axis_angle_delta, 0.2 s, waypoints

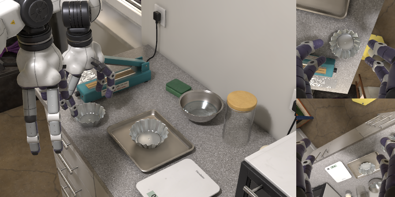R 665 -71 271, 0 0 -100, -38 92 0, 202, tips 29 -117 235, 29 116 235, -29 116 235, -29 -116 235. L 617 240 106, 0 0 -100, -47 -88 0, 130, tips 29 78 235, 29 -78 235, -29 -78 234, -29 78 234. Camera 1192 -824 987, -24 76 -60, 95 30 -1

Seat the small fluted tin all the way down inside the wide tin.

right position: 0.0 0.0 0.0; index: 0.0 0.0 0.0; middle: 0.0 0.0 0.0
left position: 0.0 0.1 -2.2; thumb: 0.0 0.0 0.0; index: 0.0 0.0 0.0; middle: 0.0 -0.1 0.0; ring: 0.0 0.1 0.0
